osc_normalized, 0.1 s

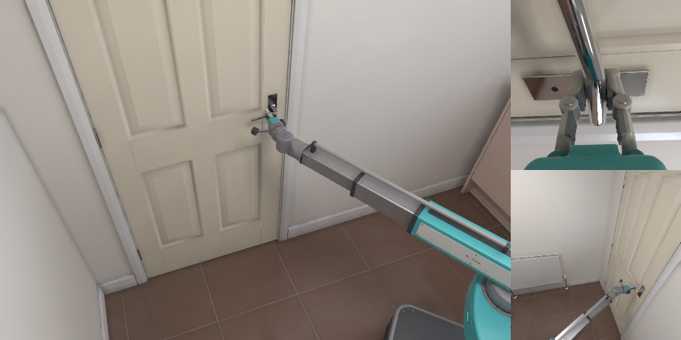R 1038 -382 1020, 71 -71 -1, -1 -2 100, 14. Camera 490 896 2083, 30 -64 -71, -91 -43 0

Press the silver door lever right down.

[0.000, 0.000, -0.027, -0.076, 0.113, 0.014, 1.00]
